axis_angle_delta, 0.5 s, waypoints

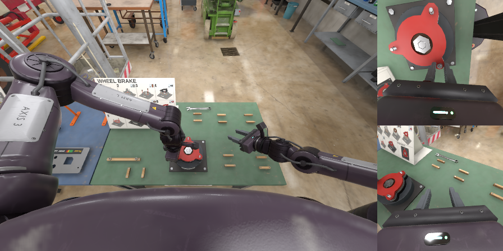R 433 -227 137, 64 50 -59, 61 -79 0, 46. L 342 58 89, -1 0 -100, -98 22 1, 20. Base. Head 0 57. Camera 125 -2 704, 54 0 -84, 0 -100 0

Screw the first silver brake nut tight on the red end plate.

right position: 0.0 0.0 0.0; rotation: -0.94 0.02 -0.35 0.1
left position: 0.0 0.0 0.0; rotation: 0.00 0.00 1.00 60.8
base: 0.0 0.0 0.0
